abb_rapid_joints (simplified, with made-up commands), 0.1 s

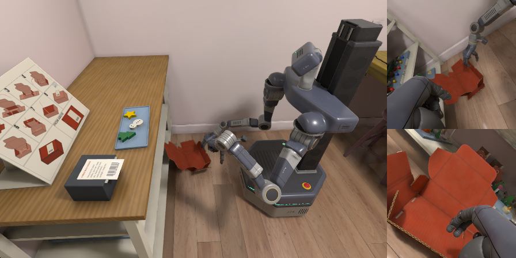R joints 92 15 -76 65 61 -39 -66, 464 -328 106, 16 5 -99, 95 28 16, 52, tips 15 13 125, 24 81 125, 6 81 125, -10 40 66, -22 39 60. L joints 37 57 -45 97 78 -102 -35, 455 128 491, 0 0 -100, -20 98 0, 59, tips 15 5 124, 15 -94 127, 7 -44 74, -10 -40 66, -21 -39 59. Torso joints 50. Base. Camera 602 916 1310, -2 -78 -63, -100 4 -2
T_ROB_R: MoveAbsJ [91.8,15.2,-76.5,65.0,61.2,-38.9,-66.4], v10, fine, tool0;
T_ROB_R: g_MoveTo 52.4;
T_ROB_R: Set_thumb [15.4,13.4,124.6];
T_ROB_R: Set_index [23.6,80.7,125.4];
T_ROB_R: Set_middle [6.4,81.0,125.3];
T_ROB_R: Set_ring [-9.9,40.3,65.9];
T_ROB_R: Set_little [-21.7,38.9,60.0];
T_ROB_L: MoveAbsJ [37.4,56.5,-45.2,97.1,78.3,-101.9,-34.9], v10, fine, tool0;
T_ROB_L: g_MoveTo 58.7;
T_ROB_L: Set_thumb [14.7,4.6,124.3];
T_ROB_L: Set_index [15.2,-94.4,126.9];
T_ROB_L: Set_middle [6.5,-43.7,73.9];
T_ROB_L: Set_ring [-10.2,-40.5,65.7];
T_ROB_L: Set_little [-21.1,-39.5,59.3];
Set_torso [50.2];
Set_base [0.0,0.0,0.0];

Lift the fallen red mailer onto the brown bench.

T_ROB_R: MoveAbsJ [91.5,15.0,-76.2,64.2,61.8,-38.2,-67.4], v60, fine, tool0;
T_ROB_R: Set_thumb [15.4,13.2,124.5];
T_ROB_R: Set_index [23.6,80.3,125.4];
T_ROB_R: Set_middle [6.3,81.1,125.3];
T_ROB_R: Set_ring [-9.9,40.3,65.6];
T_ROB_R: Set_little [-21.4,38.9,60.1];
T_ROB_L: g_MoveTo 58.5;
T_ROB_L: Set_index [14.5,-98.4,125.5];
T_ROB_L: Set_middle [6.6,-43.7,74.0];
T_ROB_L: Set_ring [-10.3,-40.4,65.4];
T_ROB_L: Set_little [-21.4,-39.6,58.8];
Set_base [0.2,0.0,0.0];
